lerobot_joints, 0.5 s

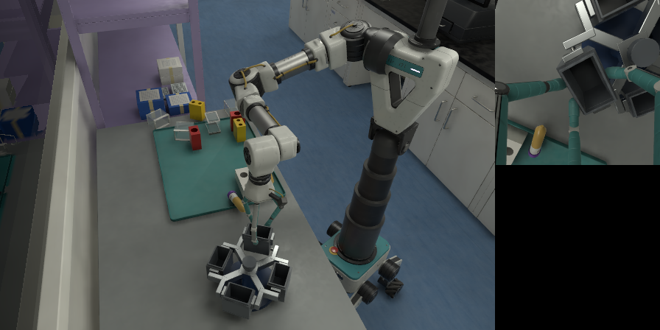R joints 71 29 -79 101 73 -93 94, 577 -61 149, 1 3 -100, 91 -42 0, 46, tips 0 -23 196, 43 23 200, -16 3 196. Torso joints 445. Base. Camera 1092 459 1054, -50 -56 -66, -75 66 1
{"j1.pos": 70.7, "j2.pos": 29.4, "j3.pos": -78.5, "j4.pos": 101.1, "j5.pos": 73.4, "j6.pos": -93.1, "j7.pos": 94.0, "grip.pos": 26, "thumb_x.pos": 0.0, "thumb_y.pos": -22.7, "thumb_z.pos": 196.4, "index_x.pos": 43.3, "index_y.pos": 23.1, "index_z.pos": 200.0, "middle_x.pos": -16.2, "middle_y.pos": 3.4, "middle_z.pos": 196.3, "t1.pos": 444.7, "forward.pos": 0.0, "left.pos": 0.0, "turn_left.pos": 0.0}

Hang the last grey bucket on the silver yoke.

{"j1.pos": 67.6, "j2.pos": 29.0, "j3.pos": -81.7, "j4.pos": 98.7, "j5.pos": 70.0, "j6.pos": -88.2, "j7.pos": 92.2, "grip.pos": 17, "thumb_x.pos": 0.0, "thumb_y.pos": -14.0, "thumb_z.pos": 194.0, "index_x.pos": 11.1, "index_y.pos": 2.5, "index_z.pos": 193.0, "middle_x.pos": 0.8, "middle_y.pos": 7.3, "middle_z.pos": 192.4, "t1.pos": 445.4, "forward.pos": 0.0, "left.pos": 0.0, "turn_left.pos": 0.0}
